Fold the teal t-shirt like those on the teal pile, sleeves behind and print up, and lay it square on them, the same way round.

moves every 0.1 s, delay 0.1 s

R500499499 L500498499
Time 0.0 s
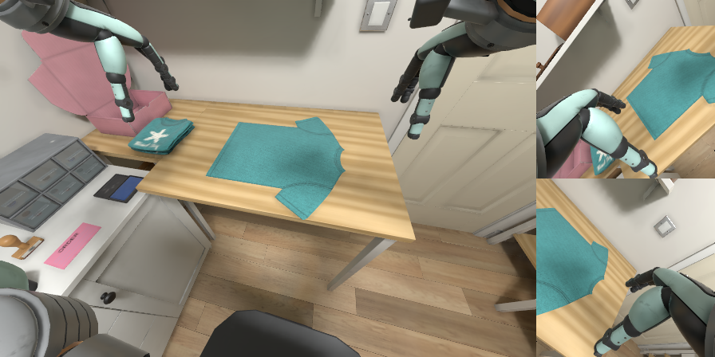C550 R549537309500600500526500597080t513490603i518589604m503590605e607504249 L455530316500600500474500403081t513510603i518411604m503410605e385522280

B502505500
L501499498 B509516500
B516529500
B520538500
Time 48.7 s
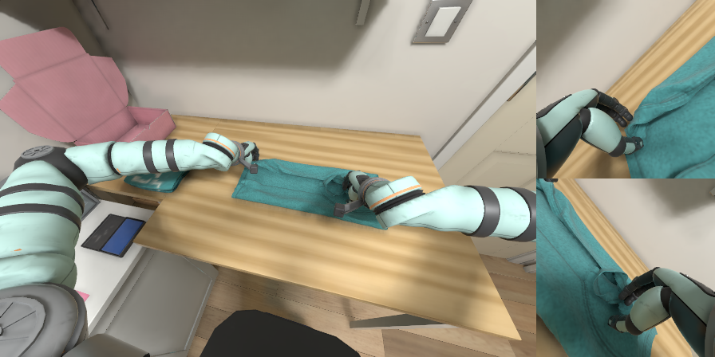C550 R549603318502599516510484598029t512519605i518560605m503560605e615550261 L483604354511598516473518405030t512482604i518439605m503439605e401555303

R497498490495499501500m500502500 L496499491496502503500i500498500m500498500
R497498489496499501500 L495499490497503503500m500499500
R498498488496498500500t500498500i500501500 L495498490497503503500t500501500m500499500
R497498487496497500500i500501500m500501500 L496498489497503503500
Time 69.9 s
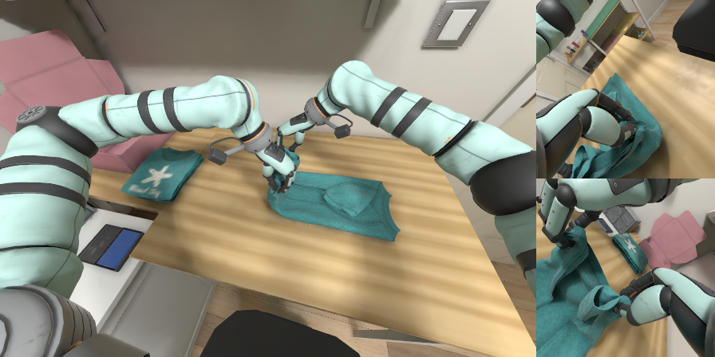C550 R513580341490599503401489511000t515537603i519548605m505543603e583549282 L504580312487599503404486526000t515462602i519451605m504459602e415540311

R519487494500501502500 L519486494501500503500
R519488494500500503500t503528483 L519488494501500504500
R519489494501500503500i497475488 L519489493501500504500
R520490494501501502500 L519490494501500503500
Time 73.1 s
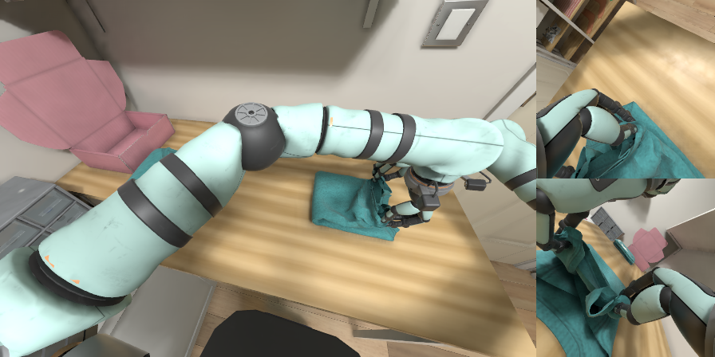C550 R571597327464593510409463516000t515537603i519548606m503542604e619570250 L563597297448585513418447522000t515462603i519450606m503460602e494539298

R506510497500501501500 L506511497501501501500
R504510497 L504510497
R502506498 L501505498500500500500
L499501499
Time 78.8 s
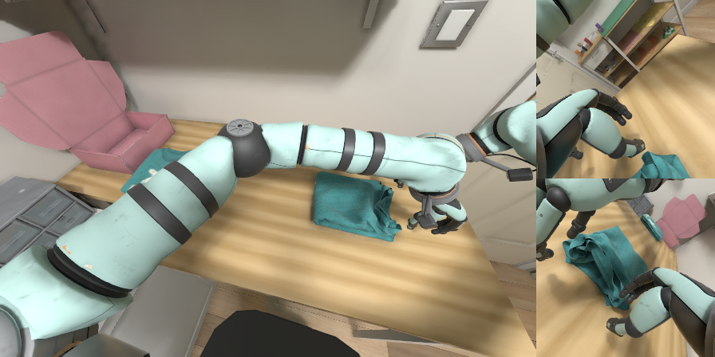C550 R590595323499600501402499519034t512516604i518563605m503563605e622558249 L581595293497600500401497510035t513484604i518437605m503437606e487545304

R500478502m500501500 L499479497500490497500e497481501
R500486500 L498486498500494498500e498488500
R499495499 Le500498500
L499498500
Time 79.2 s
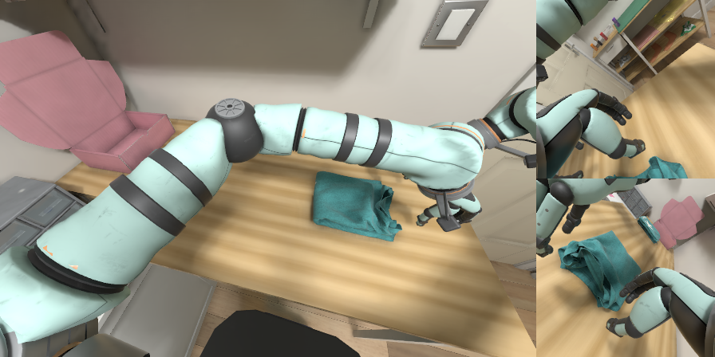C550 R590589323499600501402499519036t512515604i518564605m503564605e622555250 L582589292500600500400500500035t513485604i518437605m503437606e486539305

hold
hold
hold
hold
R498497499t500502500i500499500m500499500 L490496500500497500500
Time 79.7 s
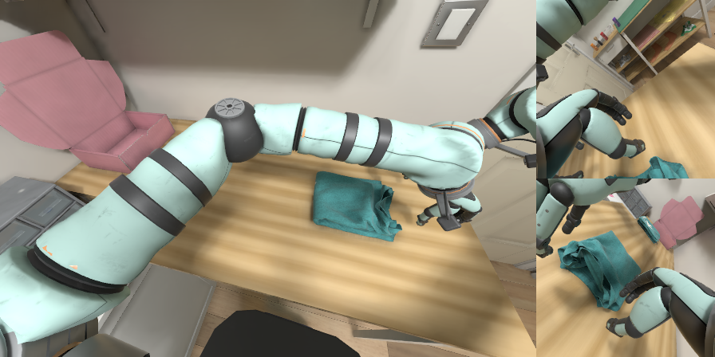C550 R590589323499600500402499519036t512515604i518564605m503564605e622555250 L582589292500600500400500500035t513485604i518437605m503437606e486539304

R497497500t501507500i500496500m500498500 L482493501500494500500
R495496500t500501500i500499500m500499500 L477491501500492500500
R495496500t501508499i500495499m500497499 L475490502500492500500
R494497500t500499500i500498500m500498500 L473490502499491500500
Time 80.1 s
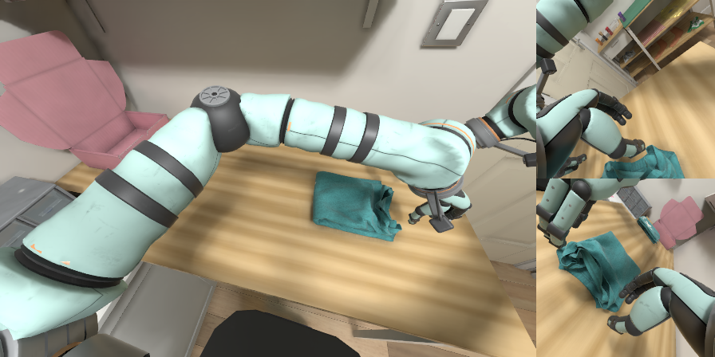C550 R589589324499600500402499519029t513520604i518561605m503562605e622555251 L573586293500600501401500489035t513485604i518437605m503437606e478533308

R493497500t500504500i500497500 L472489502499490500500
R493497500t501512497i499492498m500496499 L470489503500489501500
R492497500t499501500i500497500m500496500 L469490503500488501500
R490498500t500502500i500498500m500498500 L468491503500487500500
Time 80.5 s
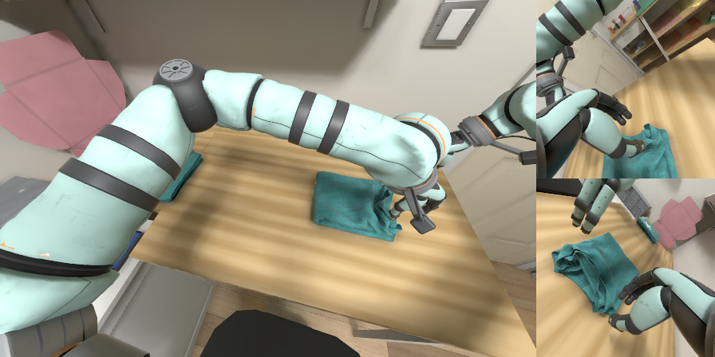C550 R586588324499600500402499519016t514528603i517554604m503558604e621555251 L560582294501600500404501472035t513485604i518437605m503437606e467526310

R489499500t500507498i500495499m500497499 L468491504500487501500
R486499499t500498501i500499501m500497501 L469493505500486501500
R482499497t500502500i500498500m500498500 L469495506500486501500
R479500495500501499500t499496502i500502501m500500501 L469497507500486501500e479485498
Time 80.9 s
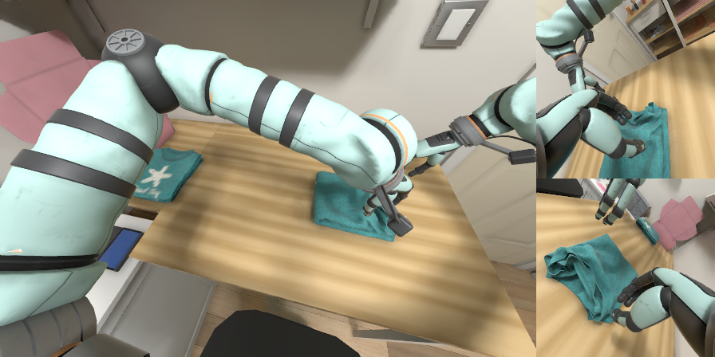C550 R581588324499600500402499519013t513528603i518553605m503555605e621555252 L548580297501600500411501455035t513485604i518437605m503437606e457519311

R477501493499502499500i500500501m500498500 L470498507500485501500
R476502492t500506498i500496499m500497499 L471498506499485501500
R475503491500501500500t500501500i500499500m500498500 L472500506500485501500
R476502491i500499500m500501500 L473500507500485501500
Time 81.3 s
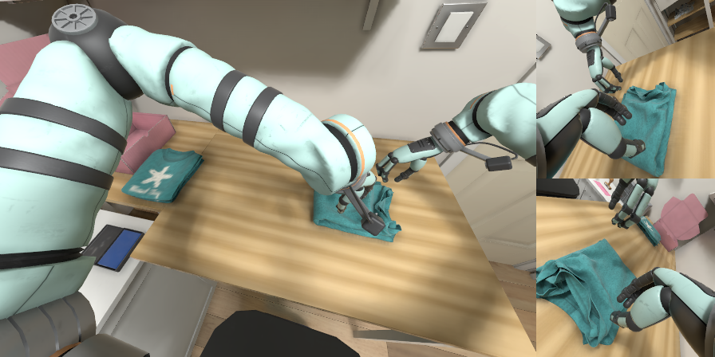C550 R572590322501600500402501521010t513529603i518551605m503553604e621557253 L536580300501600500423500436035t513485604i518437605m503437606e449514310

R479503491500501500500t501507498i500495498m500498499 L473499507500485501500
R483503492t500499501i500499501m500499501 L474499507500485501500
R487504493500501501500t500501501i500498501m500497501 L476500506500485500500
R490505494m500497501 L478500505500486500500
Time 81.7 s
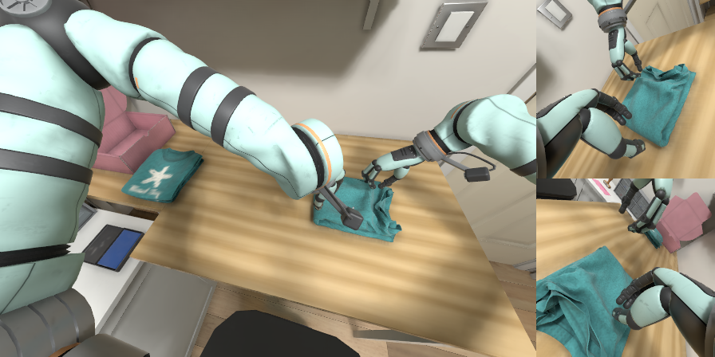C550 R563593318500600500403501522008t513530604i518550605m503552605e621558252 L523581304501600500442500418035t513485604i518437605m503437606e443510308

R493506495500500500500t500505499i500496499m500498499 L479500506500487501500
R494508496t501512496i500491497m500496498 L481501506500487501500
R495510496t500499500i500501500m500498500e500504501 L483501504501488501500
R496510496t500496501i500503501 L485501504501489501500
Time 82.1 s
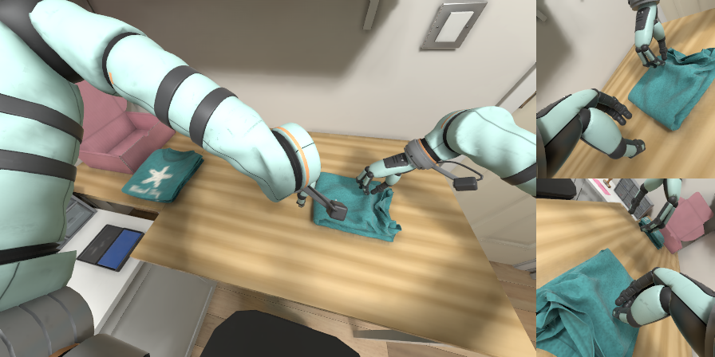C550 R560596316501600500403501522000t513536603i518544604m503548604e621560252 L516581306501600500458500409035t513485604i518437605m503437606e439507306

R498509497i500503501 L486501504500490501500
R498508498t500501500i500498500 L488501503500491501500
R498507497t500500501i500499500 L490501502500492500500
R499504498i500501500 L494500501500495500500
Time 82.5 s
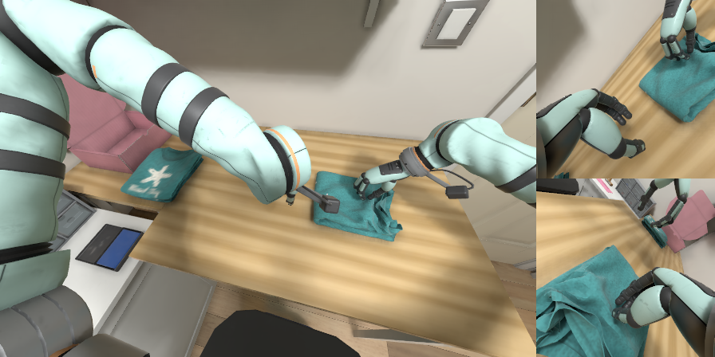C550 R560601315500600500403500522002t513532604i518546605m503548605e621562251 L509582308500600500473500404035t513485604i518437605m503437606e438505304

Ri500501500
hold
R499498499
L499498499
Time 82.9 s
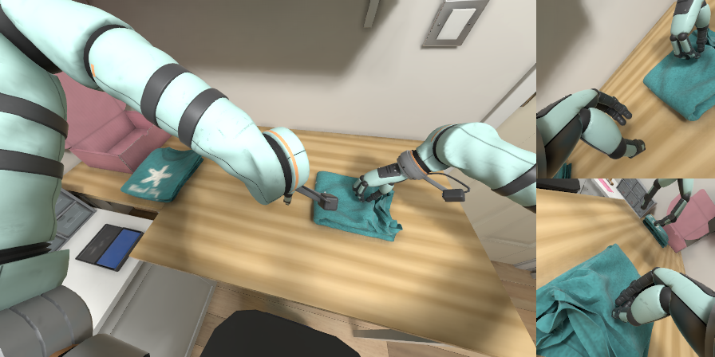C550 R559601315500600500403500522004t513531605i518547605m503548605e621562251 L509582308500600500475500403035t513485604i518437605m503437606e438505304

hold
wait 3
R502499498
R504500497
R505500496
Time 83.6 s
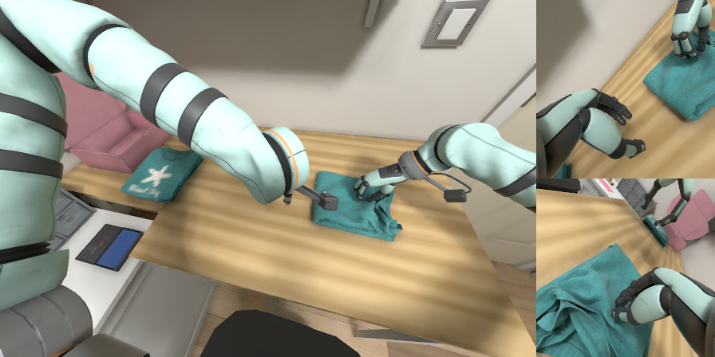C550 R561601315500600500403500522003t513531605i518547605m503548605e621562250 L509582308500600500474500403035t513485604i518437605m503437606e438505304

R506500495
R507500495
R507500496
R508500495
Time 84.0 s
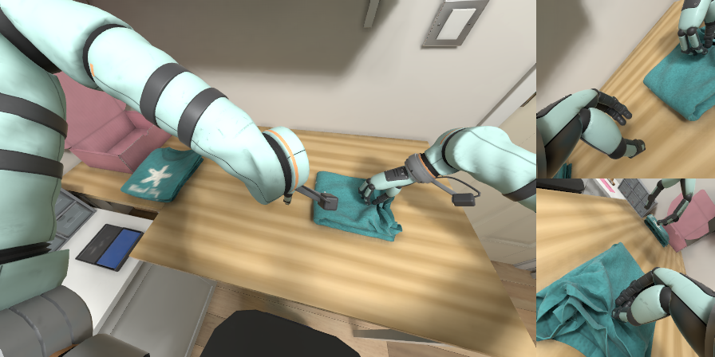C550 R564602313500600500403500522003t513532605i518547605m503548605e623562247 L509582308500600500474500403035t513485604i518437605m503437606e438505304

R509500495
R510501495
R510501495
R511501495
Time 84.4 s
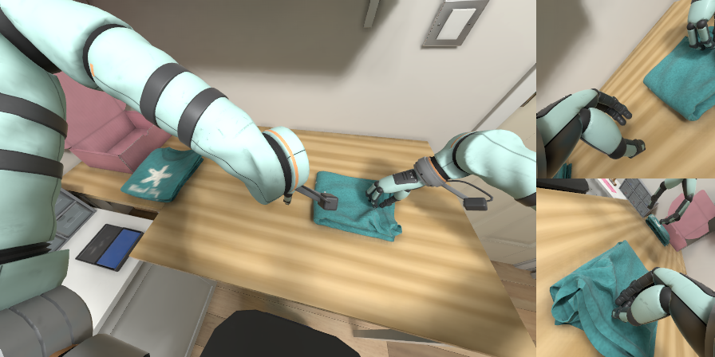C550 R569603311500600500403500522003t513531605i518547605m503548605e625562244 L509582308500600500474500403035t513485604i518437605m503437606e438505304

R512501495
R512502494
R512502494
R511501495
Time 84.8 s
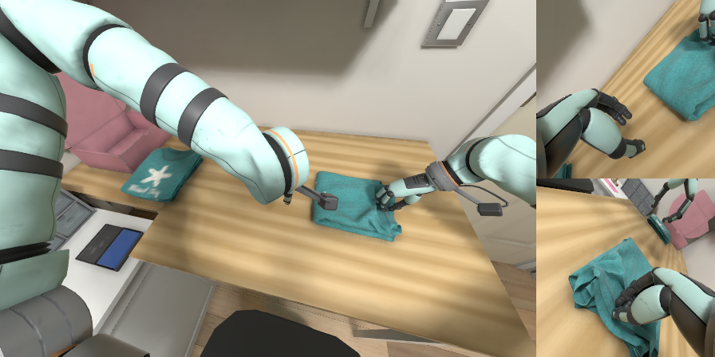C550 R574604309500600500403500522003t513531605i518547605m503548605e627562240 L509582308500600500474500403035t513485604i518437605m503437606e438505304

R510500495
R509500496
R508499497t500498499i500502500m500502500
R507496497
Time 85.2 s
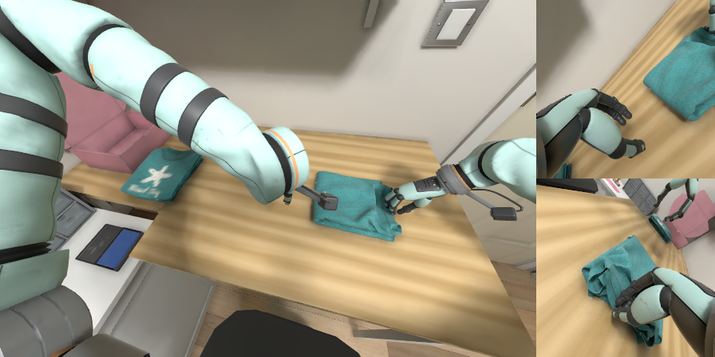C550 R579605307500600500403500522005t513531604i518548605m503549605e628561237 L509582308500600500474500403035t513485604i518437605m503437606e438505304

R506493497t500498500
R505489498t500497500i500503500m500502500
R504485498t500496500i500503500m500503500
R504483499t500496500i500503500m500503500
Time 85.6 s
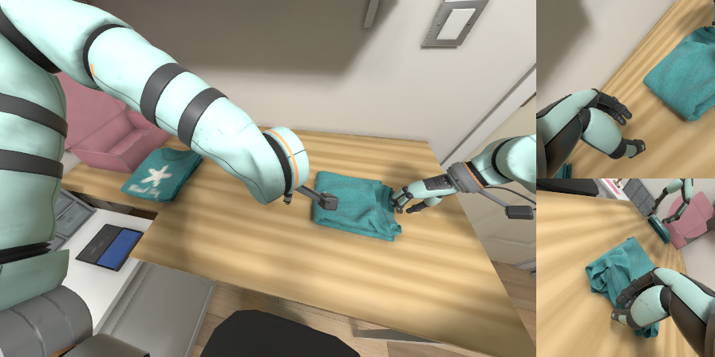C550 R582601307500600500403500522010t513528604i518551605m503551605e629559236 L509582308500600500474500403035t513485604i518437605m503437606e438505304

R503481499i500502500
R502481499t500497500i500503500m500502500
R502482499t500497500i500503500m500503500
R501483500
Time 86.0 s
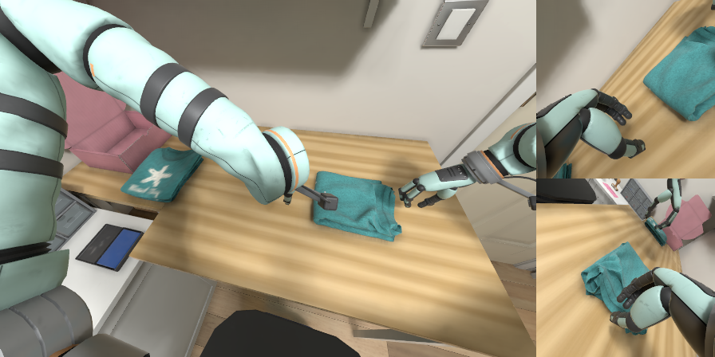C550 R583593307500600500403500522017t513524604i518554605m503554605e629555236 L509582308500600500474500403035t513485604i518437605m503437606e438505304

R501485500
R500490499
hold
hold
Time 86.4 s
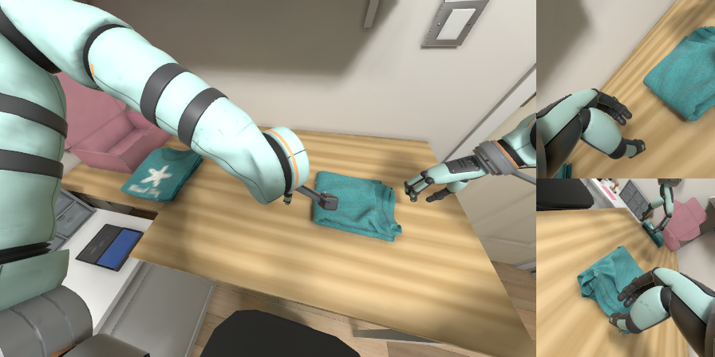C550 R584590307500600500403500522020t513523604i518555605m503556605e629553236 L509582308500600500474500403035t513485604i518437605m503437606e438505304

hold
B500499504
B498495514
B496490528
B494485542
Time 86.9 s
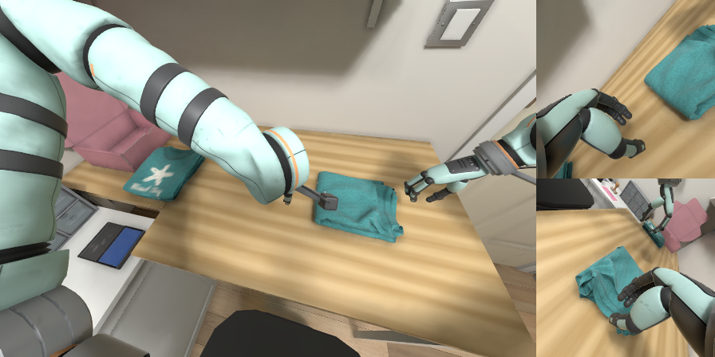C550 R584590307500600499403501522020t512523604i518555605m503556605e630553237 L509582308500600500475500403035t513485604i518437605m503437606e438505302

B492481554
B491478562
B491476567
B491475569
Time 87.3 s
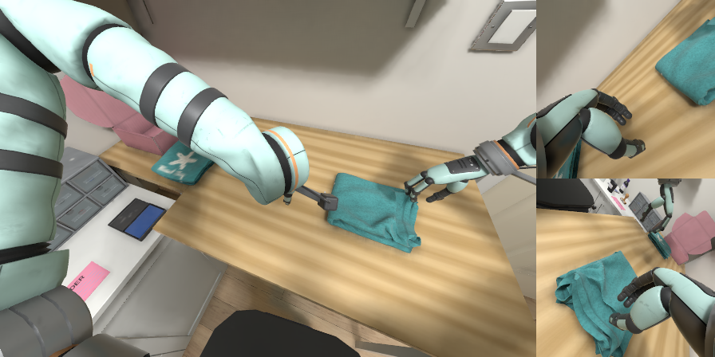C550 R584590307500600500403500522020t512523604i518555605m503556605e630553239 L509582308500600500474500403035t513485604i518437605m503437606e437505302

B491476567
B491478562
B492481553
B494486541
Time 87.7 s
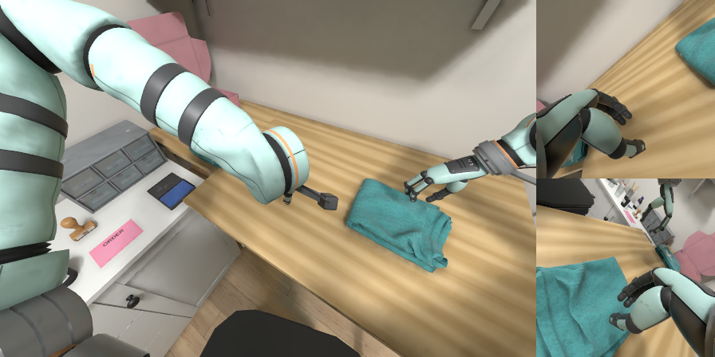C550 R584590307500600500403500522020t513523604i518555605m503556605e629553236 L509582308500600500474500403035t513485604i518437605m503437606e438505305

B496491528
B498495513
hold
hold
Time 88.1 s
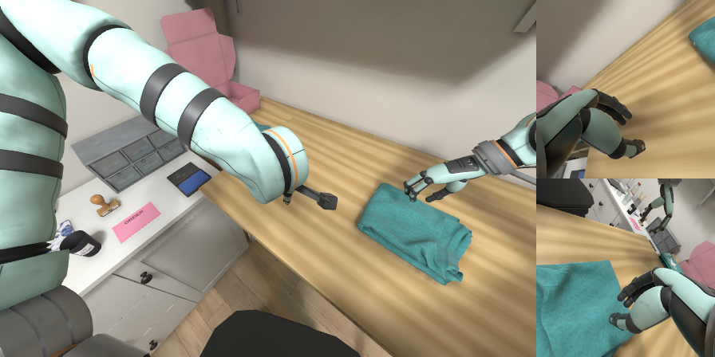C550 R584590307500600500403501522020t512523604i518555605m503556605e629553236 L509582309500600500474500403035t513485604i518437605m503437606e438505305

R499498499
hold
hold
hold
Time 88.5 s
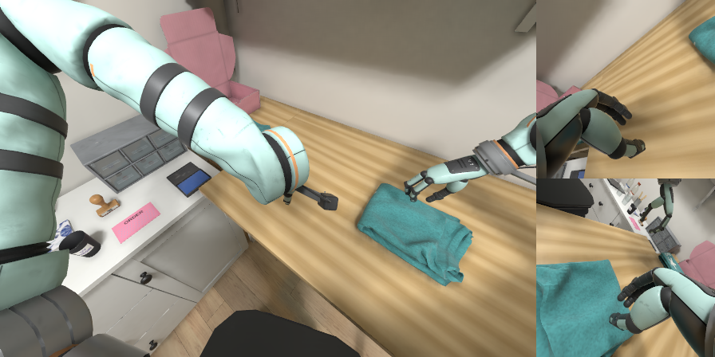C550 R584590307500600500403500522020t513523604i518555605m503556605e629553236 L509582308500600500474500403035t513485604i518437605m503437606e438505304

hold
R498499501i500501500 L505499499500498500500
R497499503500501499500t500499500m500501500 L512499497499495500500
R498500505500502499500 L517499497499494500500
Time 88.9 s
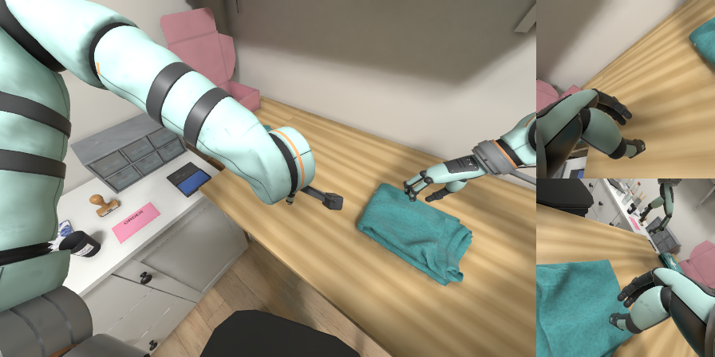C550 R584590308501600499403501523020t512523604i518556605m503556605e629553237 L512582308500600499478499402035t513485604i518437605m503437606e443504304

R498500506500502500500t500498500i500501500m500502500 L519499497499493500500
R497499506500503499500m500501500 L520499496499492500500
R496499507500503499500t500498500i500502500m500501500 L520500496499492500500
R495500507500502499500m500501500 L521501496499492499500
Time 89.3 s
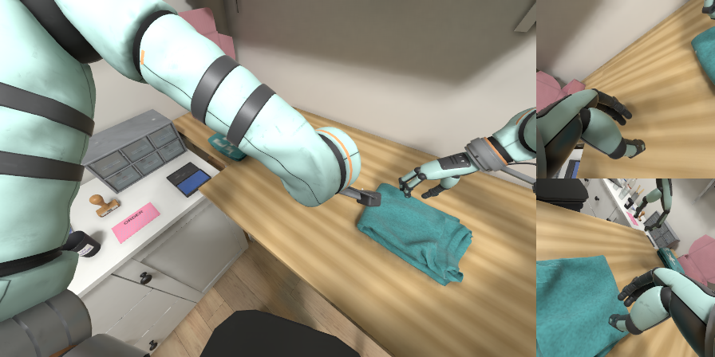C550 R582591311502600499404502527024t512521604i518558605m503557605e628554239 L522583307499600497491497400035t513485604i518437605m503437606e455502302

R495501508500502499500m500502500 L522501497499492499500
R496501508500503499500i500501500m500501500 L522501497499492500500
R496500508500504499500t500498500i500501500m500501500 L522502496499492500500
R496500509500503499500i500501500m500501500 L521502496500492499500
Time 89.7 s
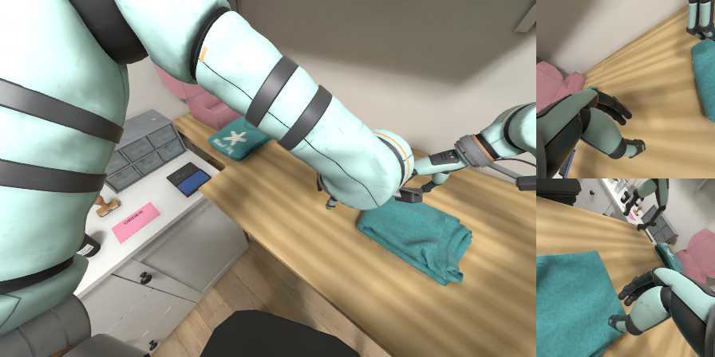C550 R581592315503600498405503531026t512520604i518559605m503559605e626554243 L532584305499600495503495400035t513485604i518437605m503437606e468503299

R495500509500503499500i500502500m500502500 L520502497500492499500
R495500509500503498500 L518503497499492499500
R496501509500503498500t501498500i500502500m500502500 L518503497499492499500
R496501509500503499500m500501500 L517504497499493500500
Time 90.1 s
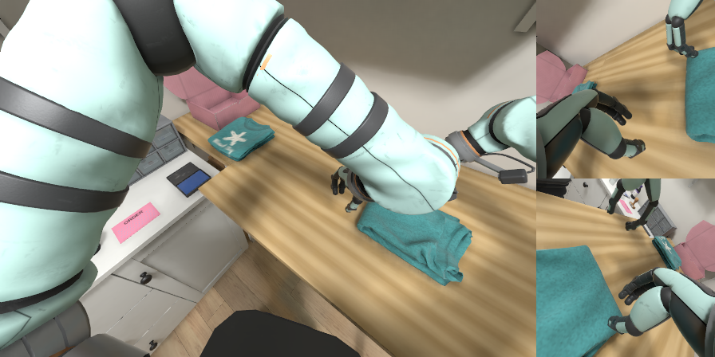C550 R580593319505600497407506535029t512519604i518561605m503561605e624555247 L541586304501600494516494401035t513485604i518437605m503437606e479505295

R496500508500503499500t500498500i500501500m500501500 L516506497499494499500
R496500508500503499500 L515507497499494499500
R496500507500503499500 L513506498500495499500e515514498
R496500504 L506503498500497499500e507515505
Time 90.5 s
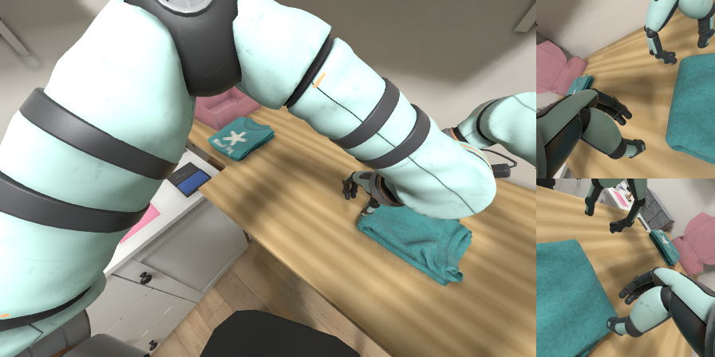C550 R579593323506600496408507539032t513517604i518562605m503562605e622555250 L548589303501600493525493403035t513485604i518437605m503437606e487509292

L501500499e499517512
R498498501t500499500i500501500m500501500 L500500499500499500500e500513508
R498499503500501499500 L504504498500497500500e508509499
R498499504500502499500 L508505498500497499500e511511498
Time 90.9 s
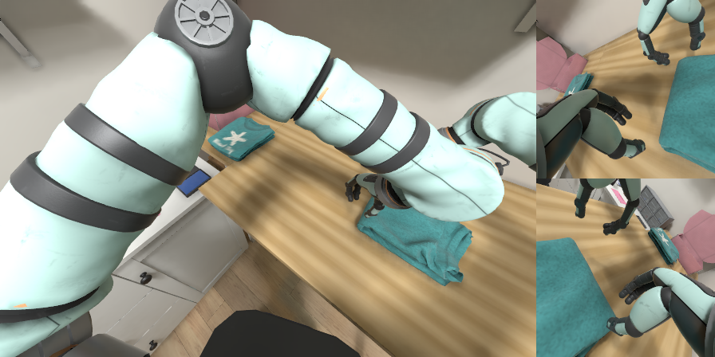C550 R578594324507600496409508540033t513516604i518562605m503562605e622556251 L550591303502600492528492404035t513485604i518437605m503437606e488514294

R498499502 L505502499500498499500e504513504
Le498516510
R498499501500501499500t500499500i500501500m500501500 L500500499500499500500
R497498504 L504504498500498500500
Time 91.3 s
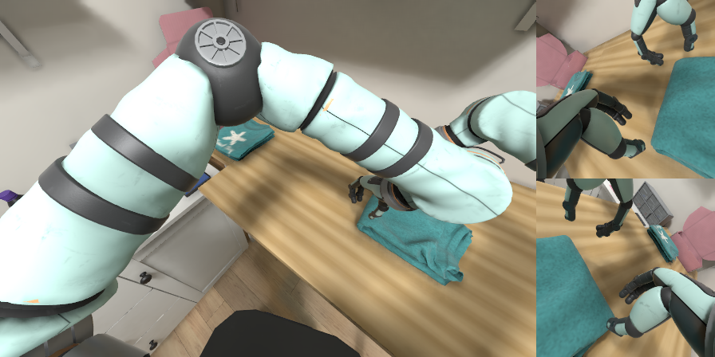C550 R578594326507600496410508542034t512516604i518563605m503563605e621555251 L552592303502600492530492405035t513485604i518437605m503437606e489518296

R497499504500502499500 L506506498500497499500
R498500504 L506505499500497499500
R498500503 L504503499500498500500
L500500499e502506501
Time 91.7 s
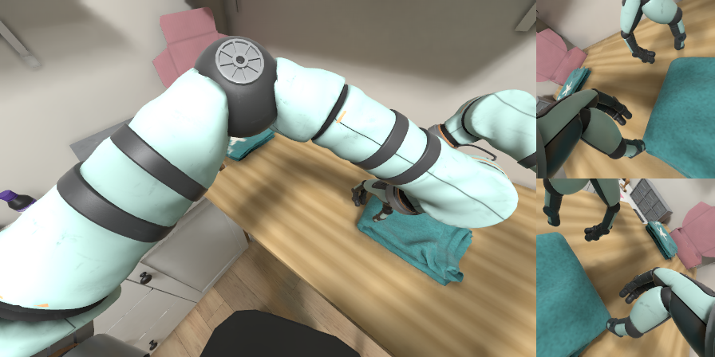C550 R577595328508600496410509544035t512515604i518563605m503564605e619556254 L554594303503600492534492406035t513485604i518437605m503437606e492521294

Le500506503
hold
hold
R499499499 L499500499
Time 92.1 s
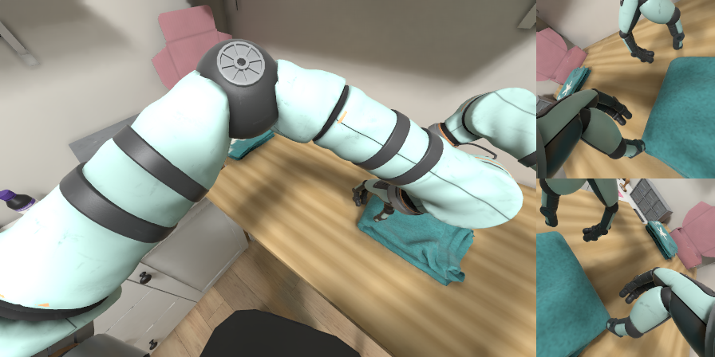C550 R577594327508600496410509543035t512515604i518563605m503564605e620555253 L554594302503600492534492406035t513485604i518437605m503437606e492521295

R499502499500501500500 L500503500
R498504499 L500504501
R498505498 L500505501
R498506498 L499507500
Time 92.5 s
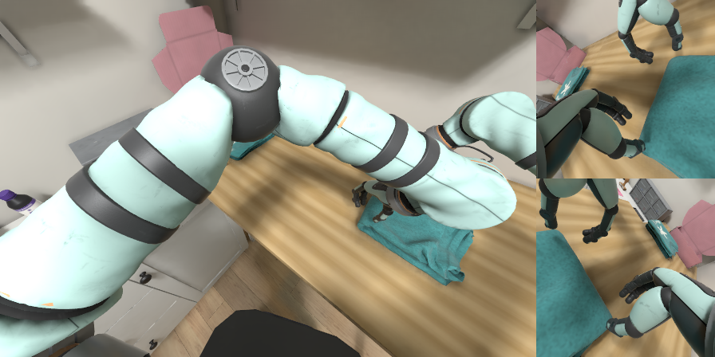C550 R577596327508600496411509544035t512515604i518563605m503564605e620557253 L555596303503600492534492406035t513485604i518437605m503437606e493523295

R498507498501500500500 L499507500499500500500
R498508499 L499507500
R499508499 L499508500
R499508499 L499508500
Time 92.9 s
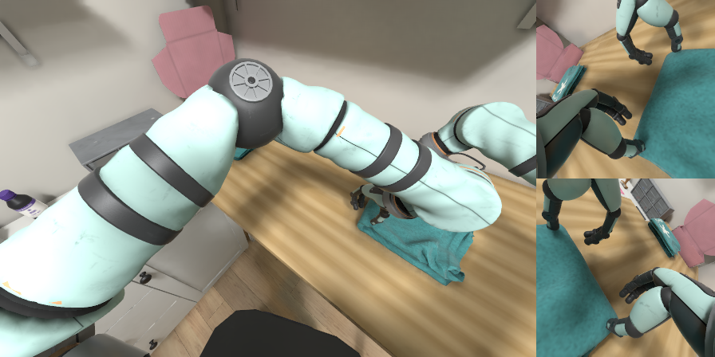C550 R577601327508600497411508544035t512515604i518563605m503564605e620559252 L555601303503600491534491406035t513485604i518437605m503437606e493526295

R499507499 L499508499
R499506499 L499507499
R499506499 L499506499
R499506499 L499505499
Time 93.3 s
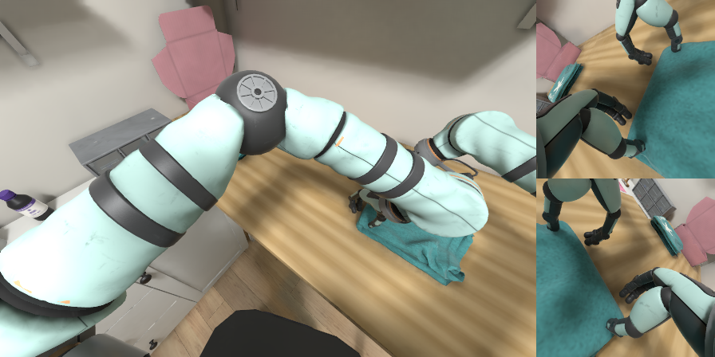C550 R577605327508600497411508544035t512515604i518563605m503564605e620561252 L555605303503600491534491406035t513485604i518437605m503437606e494529296

R499505499 L498504499
L498503500
Lt500501500
R499499500 L499499499
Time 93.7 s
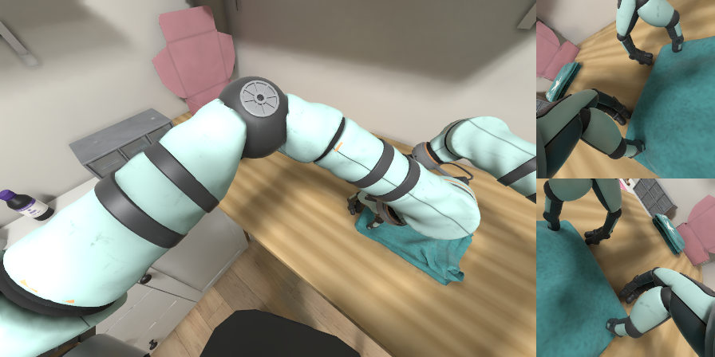C550 R577606327508600497411508544035t513515604i518563605m503564605e620562252 L555606303503600491534491406035t513485604i518437605m503437606e494530296

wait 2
Rt500499501
R499499499 L499500499
R499500499
R499501499 L499501499
R499501499
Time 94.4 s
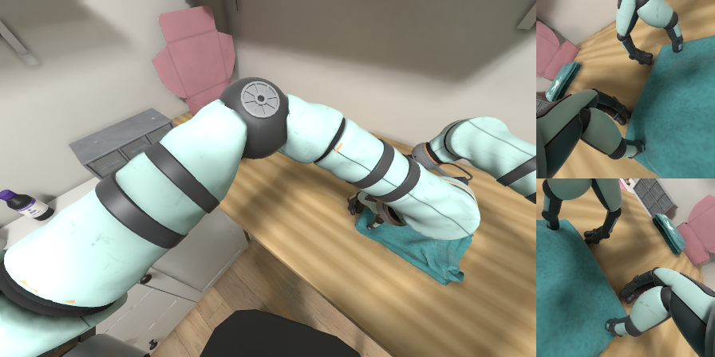C550 R577606327508600497411508544036t513515605i518563605m503564605e620562252 L555606303503600491534491406035t513485604i518437605m503437606e495530296

R499501499
L499501499
R500501499t500500499 L499502499
R500502499
Rt501500499
